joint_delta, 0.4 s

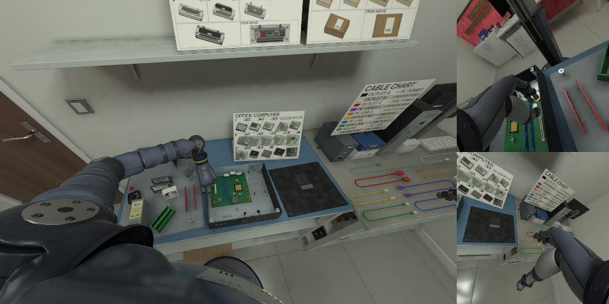R joints 82 102 -72 129 -101 64 -149, 410 -410 434, 0 0 -100, 100 0 0, 96, tips 15 -12 123, 21 106 124, 4 106 125, -13 107 122, -28 104 102. L joints 37 48 -58 87 92 -88 -108, 401 257 127, 2 3 -100, 71 70 3, 15, tips 15 -32 124, 24 -62 125, 6 -62 125, -10 -40 66, -21 -39 59. Torso joints 880. Base. Camera 122 29 788, 60 24 -76, 37 -93 0

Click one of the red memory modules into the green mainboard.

R500500500500500500500500 L383614572556593708673501t500500500i500500500m500500500r500500500l500500500
